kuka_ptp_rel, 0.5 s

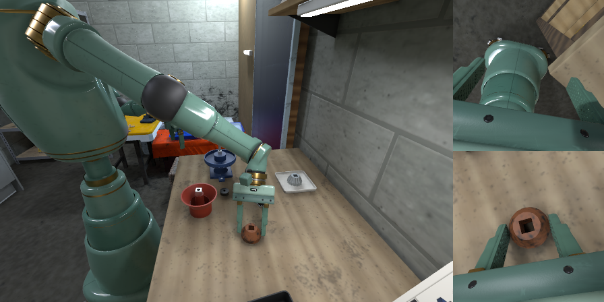R joints 51 59 -88 57 92 -93 -8, 313 -621 27, -41 -42 -81, -72 70 0, 53. L joints 23 -5 -48 88 61 -133 99, 348 -22 55, 0 0 -100, 0 -100 0, 110. Torso joints 469. Base. Camera 46 -913 473, 49 74 -46, 83 -56 -3

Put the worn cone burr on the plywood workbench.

R: PTP_REL {A1 -0.56, A2 -0.86, A3 0.05, A4 -1.76, A5 -0.36, A6 1.14, A7 -1.06}
R: GRIP(37.8)
